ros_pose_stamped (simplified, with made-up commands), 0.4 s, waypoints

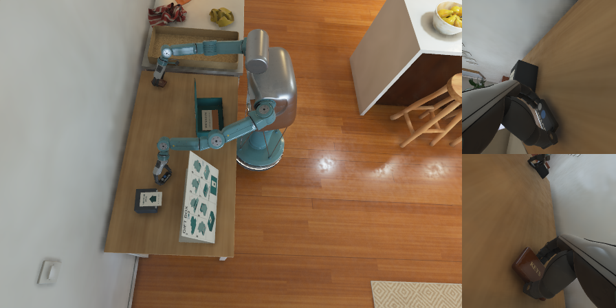R 744 -210 17, 18 -9 -98, 49 87 1, 49, tips 15 14 124, 21 78 125, 4 78 125. L 681 481 22, -31 27 -91, -64 -77 -1, 64, tips 16 -7 125, 20 -86 125, 4 -86 125. Base. Camera 428 1018 1544, -8 -40 -91, -100 6 6
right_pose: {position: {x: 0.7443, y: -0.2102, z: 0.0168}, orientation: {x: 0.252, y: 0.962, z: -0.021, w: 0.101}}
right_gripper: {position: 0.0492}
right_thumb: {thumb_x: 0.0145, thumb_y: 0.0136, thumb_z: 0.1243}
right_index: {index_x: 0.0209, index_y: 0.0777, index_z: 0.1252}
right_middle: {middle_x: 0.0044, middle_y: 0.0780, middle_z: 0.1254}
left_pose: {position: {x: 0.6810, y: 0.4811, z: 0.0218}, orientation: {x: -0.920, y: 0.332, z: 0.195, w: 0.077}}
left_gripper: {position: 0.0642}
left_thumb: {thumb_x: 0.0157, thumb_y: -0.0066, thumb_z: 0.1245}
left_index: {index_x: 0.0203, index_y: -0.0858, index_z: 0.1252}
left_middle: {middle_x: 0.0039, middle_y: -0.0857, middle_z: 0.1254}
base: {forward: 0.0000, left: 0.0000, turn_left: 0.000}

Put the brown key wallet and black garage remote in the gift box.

right_pose: {position: {x: 0.7076, y: -0.2079, z: 0.0784}, orientation: {x: 0.233, y: 0.967, z: -0.020, w: 0.104}}
right_gripper: {position: 0.0347}
right_thumb: {thumb_x: 0.0164, thumb_y: 0.0383, thumb_z: 0.1197}
right_index: {index_x: 0.0206, index_y: 0.0607, index_z: 0.1222}
right_middle: {middle_x: 0.0045, middle_y: 0.0678, middle_z: 0.1233}
left_pose: {position: {x: 0.6799, y: 0.4765, z: 0.1036}, orientation: {x: -0.923, y: 0.331, z: 0.180, w: 0.082}}
left_gripper: {position: 0.0494}
left_thumb: {thumb_x: 0.0168, thumb_y: -0.0321, thumb_z: 0.1216}
left_index: {index_x: 0.0203, index_y: -0.0700, index_z: 0.1242}
left_middle: {middle_x: 0.0041, middle_y: -0.0741, middle_z: 0.1235}
base: {forward: -0.0001, left: 0.0001, turn_left: 0.000}
